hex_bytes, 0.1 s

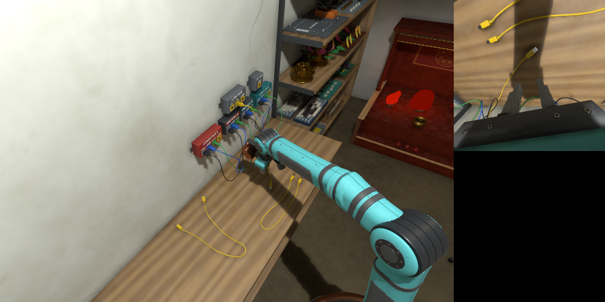R 120 904 845, 2 96 29, -59 24 -77, 32. Camera 1037, -4 68 73, 100 6 0

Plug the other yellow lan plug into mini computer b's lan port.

80C7FD81079281373BB61
